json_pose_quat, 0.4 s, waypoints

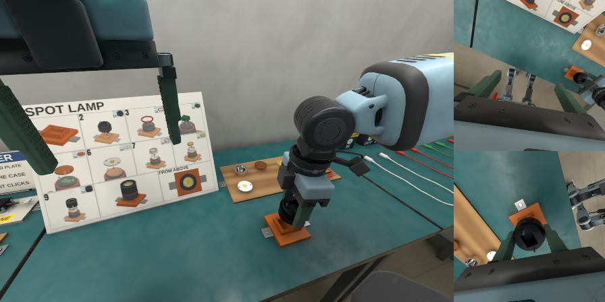R 388 -290 68, 0 0 -100, -91 42 0, 57. L 431 -11 289, 0 0 -100, 0 -100 0, 110. Base. Camera 238 -42 378, 75 -40 -53, -47 -88 0
{"right": {"position": [0.388, -0.290, 0.068], "rotation": [0.002, -0.537, 0.843, -0.001], "gripper": 0.057}, "left": {"position": [0.431, -0.011, 0.289], "rotation": [0.000, 1.000, 0.000, 0.000], "gripper": 0.110}, "base": [0.000, 0.000, 0.000]}

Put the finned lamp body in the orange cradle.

{"right": {"position": [0.386, -0.289, 0.062], "rotation": [0.001, -0.537, 0.844, 0.001], "gripper": 0.049}, "left": {"position": [0.432, -0.011, 0.289]}, "base": [-0.001, 0.000, 0.000]}
